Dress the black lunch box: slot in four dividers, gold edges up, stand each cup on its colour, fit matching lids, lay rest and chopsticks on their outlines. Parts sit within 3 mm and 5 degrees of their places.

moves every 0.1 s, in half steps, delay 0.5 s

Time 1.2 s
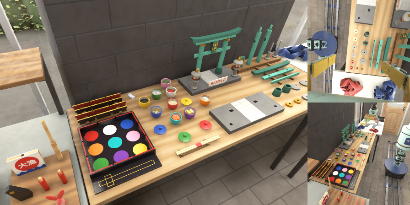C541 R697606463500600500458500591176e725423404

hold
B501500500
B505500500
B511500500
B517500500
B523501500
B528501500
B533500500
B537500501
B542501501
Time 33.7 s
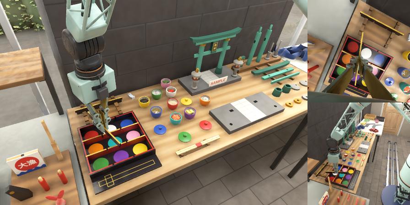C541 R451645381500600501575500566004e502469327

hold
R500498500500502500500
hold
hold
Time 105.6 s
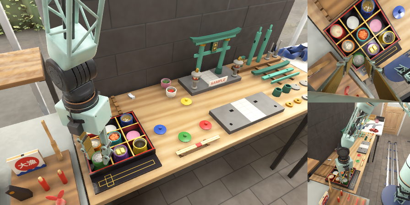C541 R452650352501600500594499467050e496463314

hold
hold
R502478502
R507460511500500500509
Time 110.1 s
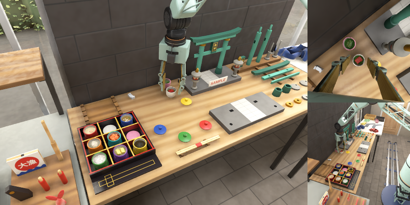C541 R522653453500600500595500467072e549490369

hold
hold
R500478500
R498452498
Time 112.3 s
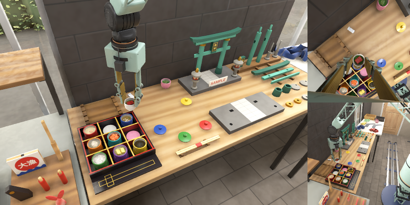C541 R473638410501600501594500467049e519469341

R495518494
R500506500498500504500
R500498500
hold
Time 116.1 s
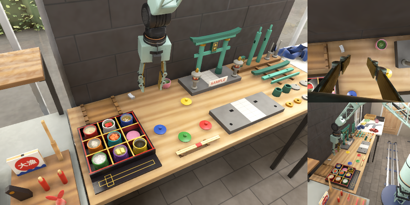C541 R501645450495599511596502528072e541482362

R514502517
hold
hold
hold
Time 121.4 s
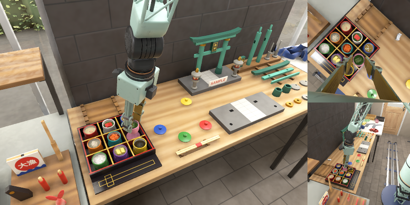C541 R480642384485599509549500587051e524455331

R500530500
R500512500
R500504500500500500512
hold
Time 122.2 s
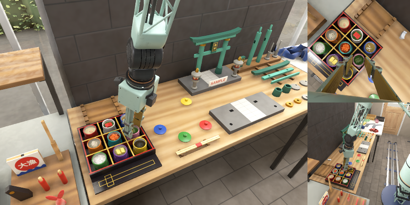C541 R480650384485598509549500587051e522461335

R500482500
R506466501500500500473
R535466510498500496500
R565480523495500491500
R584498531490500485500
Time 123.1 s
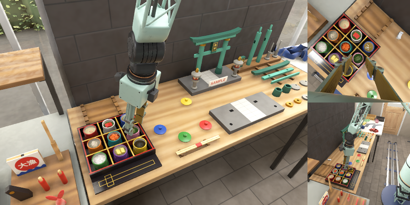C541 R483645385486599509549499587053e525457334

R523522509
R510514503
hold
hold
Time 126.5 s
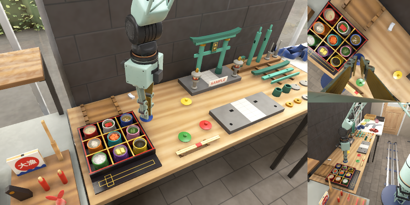C541 R490642397502600499549500587013e526462339

hold
hold
hold
hold
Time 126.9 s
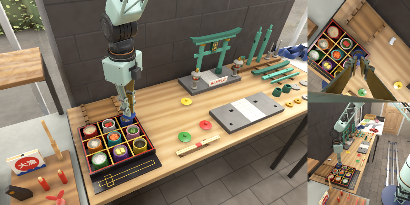C541 R473642401502600499549500587013e517468339

R500514500
R500528500
R500530500
R500518500
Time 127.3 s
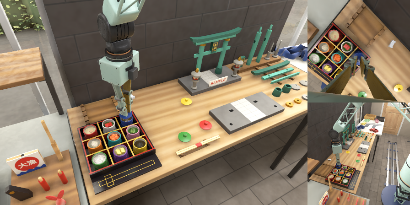C541 R471642401500600500549500587013e517468338

R500508500
hold
hold
R500506500500500500516
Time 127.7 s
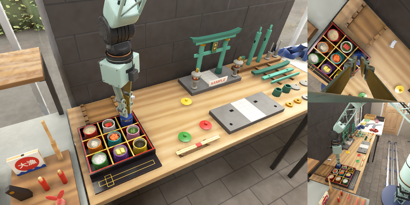C541 R471645401500600500549500587013e516470340

hold
hold
hold
hold
hold
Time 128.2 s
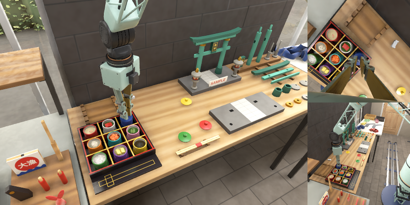C541 R471647401500600500549500587013e515472340

R502482498
R510466497500500500507
R543464487
R576478479
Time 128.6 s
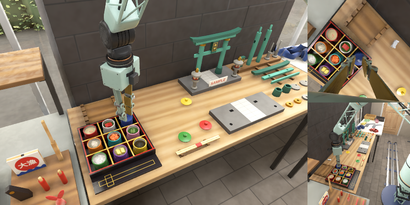C541 R471647401500600500549500587030e515472340

R594490473
R600496472
R599502472
R599502470
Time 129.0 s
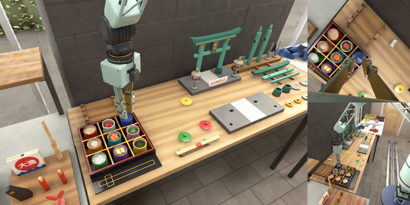C541 R473643401500600500549500587030e517469339

R599502470
R599502472
R600504472
R596510473
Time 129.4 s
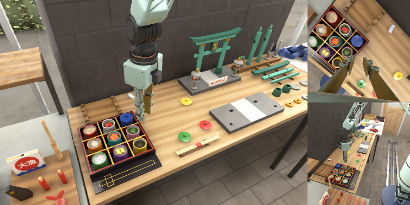C541 R493641395499600501549500587037e527460338

R582522476
R562532481
R535538490
R514532496
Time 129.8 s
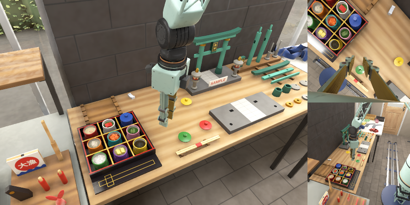C541 R515641389498600501549500587037e539453338

R504518500
R500506500
hold
hold
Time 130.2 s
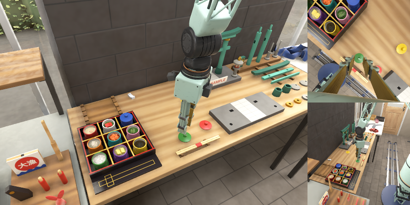C541 R531647384498600500549500587037e549452342

hold
R498516500
R498530500
R498534502
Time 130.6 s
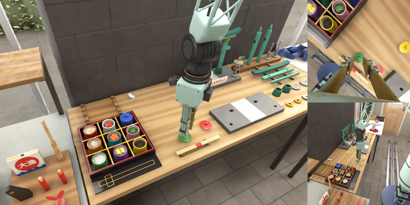C541 R532650384500600500549500587037e548456345

R500526500
R500516500
hold
hold
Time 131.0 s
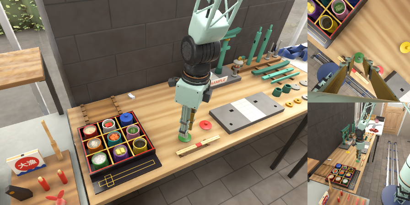C541 R532652384500600500549500587037e548456345

R500500500500500500471
R500500500
hold
hold
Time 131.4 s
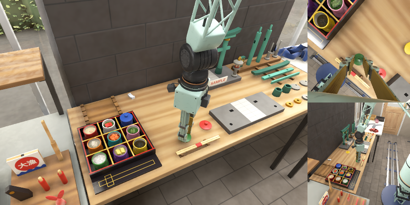C541 R531657384500600500549500587037e546461349

hold
hold
hold
hold
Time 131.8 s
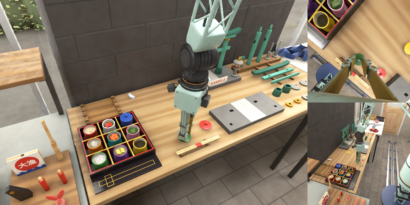C541 R531657384500600500549500587021e546461349

R500478500
R498452498
R494420497
R483410494
R451428479
R418460467
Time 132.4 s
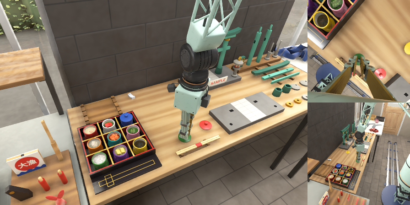C541 R531657384500600500549500587013e546461349

R397488462
R394496458
R394502458
R394500458
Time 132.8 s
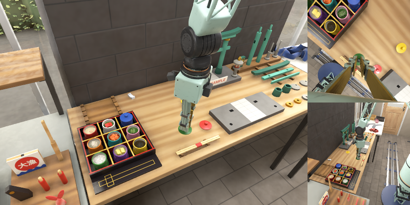C541 R530642383500600501549500587013e549450339

R394500458
R394500458
R394502458
R394502458
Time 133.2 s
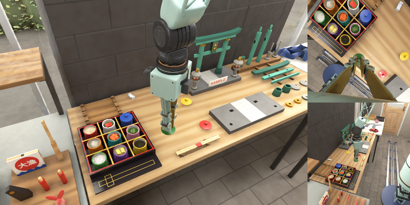C541 R510637375502600500549499587013e536447329

R394500458
R396502458
R405508463
R420514469
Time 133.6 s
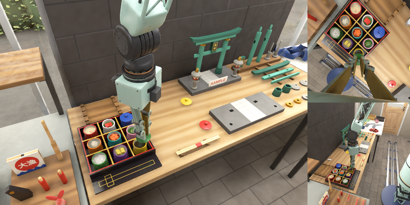C541 R487637366502600500549499587013e521449321

R445522478
R472526487
R490518497
hold
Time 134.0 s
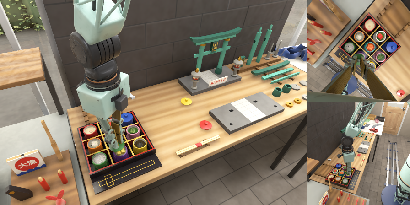C541 R465637357502600500549499587013e508452314

hold
hold
hold
R500514500
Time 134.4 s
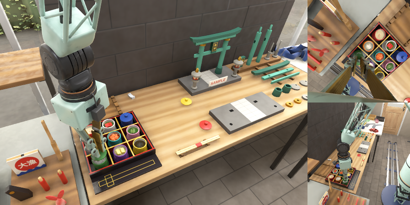C541 R452641352502600500549499587013e500457311

R500528502
R500530502
R500518500
R500508500
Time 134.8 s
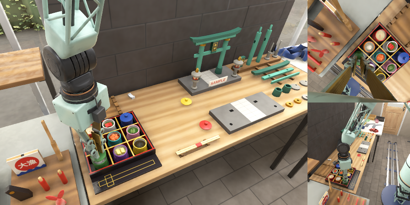C541 R452642352500600500549500587013e500457311

hold
hold
R500506500500500500517
hold
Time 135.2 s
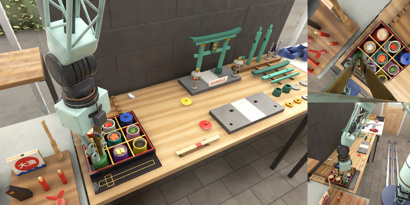C541 R452647352500600499549500587013e498461313

hold
hold
hold
hold
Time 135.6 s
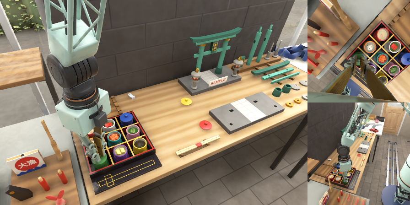C541 R452647352500600500549500587013e498461313

R502482502
R513464505500500500506
R544462519
R575478536
R594494546
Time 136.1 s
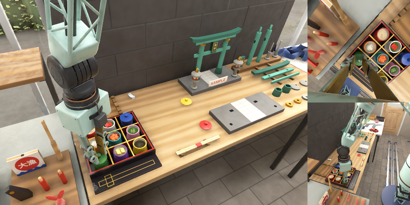C541 R452647352500600500549500587030e498461313

R598498545
R600500545
R600502545
R598500545
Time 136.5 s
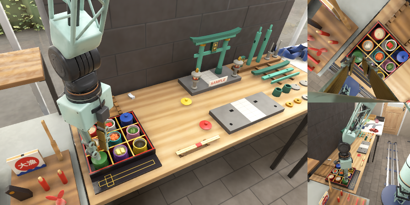C541 R456642353500600500549500587032e502456313

R598502547
R598500547
R598500545
R598500545
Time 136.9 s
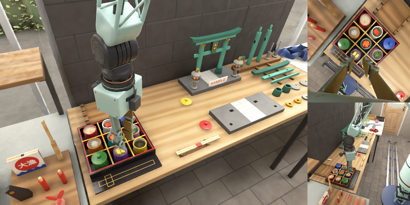C541 R477641363499600499549501587036e516453321

R598502547
R600502547
R598502545
R598500545
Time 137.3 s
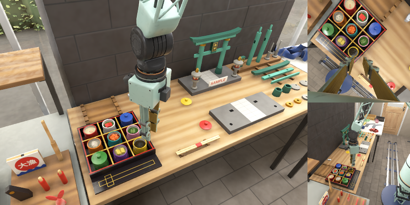C541 R499641374498600499549502587036e529451330

R598502547
R598504547
R596508545
R583520539
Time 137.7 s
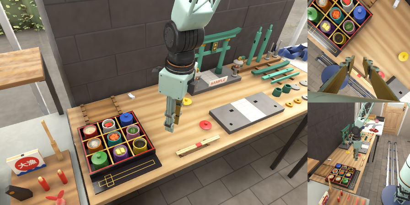C541 R520641384498600499549502587036e544451338

R566532531
R538538518
R517532508
R502518502504500496500
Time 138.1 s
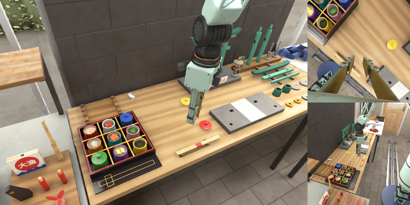C541 R542642394498600499549502587036e559451344

hold
hold
hold
hold
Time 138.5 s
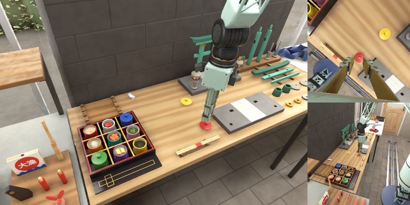C541 R556648400498600498549502587036e568457352

R500516500
R500532500
R498536500
R498526500
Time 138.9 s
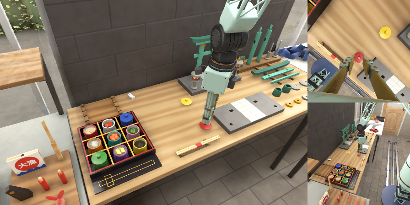C541 R556650400500600500549500587036e567458353

R500514500
hold
hold
R500500500500500500472
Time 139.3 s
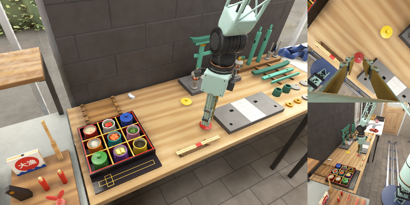C541 R556654400500600500549500587036e566461355

hold
hold
hold
hold
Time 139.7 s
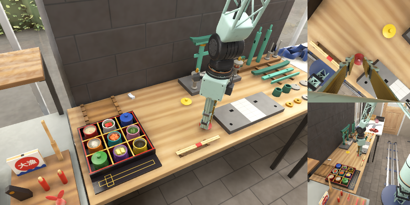C541 R556657400500600500549500587036e566463357

hold
hold
hold
R500478500
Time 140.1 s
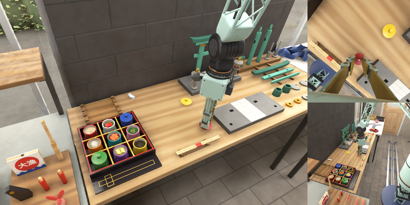C541 R556657400500600500549500587023e566463357

R498452500
R494422499
R482412498
R449428492498498500500
R414460490
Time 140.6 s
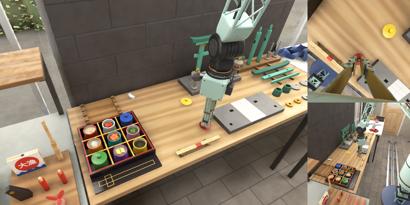C541 R556657400500600500549500587013e566463357

R394488488498496498500
R388498485498494500500
R388502485500494502500
R390500484500494504500
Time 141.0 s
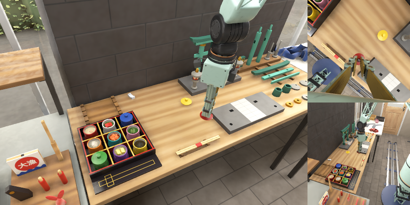C541 R553640400500600501549499587013e567453348

R390500485
R390500487498496504500
R390502485498494504500
R390502485500494504500
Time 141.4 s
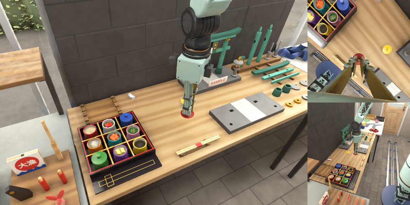C541 R531637397502600500546499589013e553451342

R388502485500494504500
R388500487500494504500
R390500487
R390502485500496504500
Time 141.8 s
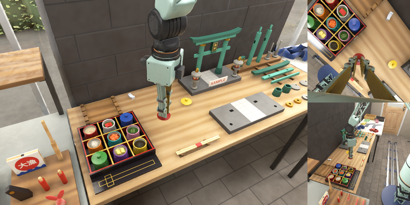C541 R507637394502600500543499591013e538453338

R390502485500494504500
R390502487500494504500
R390502487500494504500
R390502487
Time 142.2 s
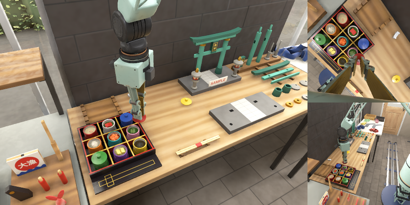C541 R482637391502600500539499592013e524458333

R400506487500496504500
R416514490
R445524494
R471528497
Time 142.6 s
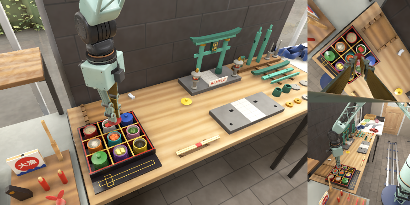C541 R459637388502600500535499594013e510464329

R492518499
R500508500
hold
hold
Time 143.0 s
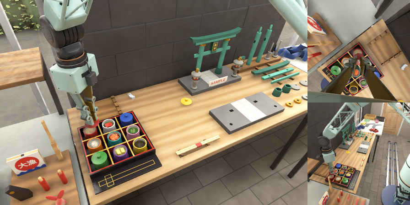C541 R439639385503600500533499594013e498472326

hold
hold
R500514500
R500526500
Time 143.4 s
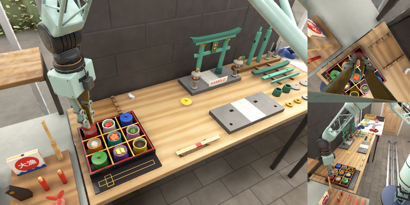C541 R436642384501600500533499594013e496475326

R500528500
R500518500
R500508500
hold
hold
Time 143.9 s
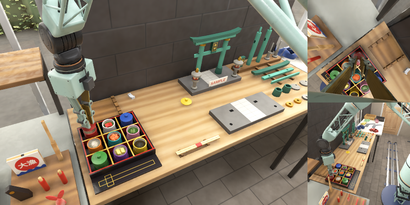C541 R436643385501600500533500594013e496475326

R502506500500500500516
hold
hold
R500504500
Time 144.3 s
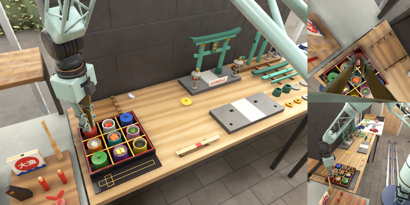C541 R436647385501600500533500594013e495478327

hold
hold
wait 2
R502482502
R513462507500500500507
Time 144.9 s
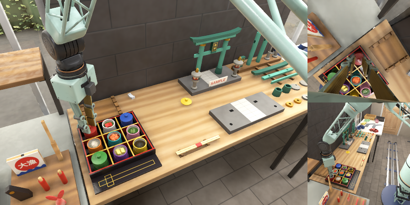C541 R437647385501600500533500594030e495478328

R545462521
R575478540
R592494550
R596498549
R598500549
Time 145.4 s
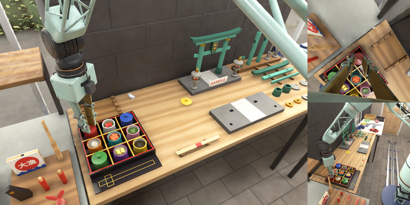C541 R437645385501600500533500594030e495477327

R598502549
R596502549
R596502549
R596500549
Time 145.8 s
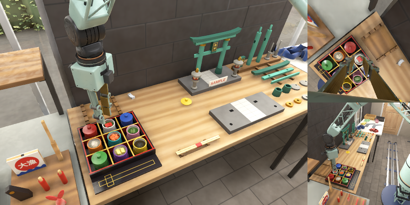C541 R453641393500600500533500594037e505471331

R598500549
R596500551
R596500551
R596500549
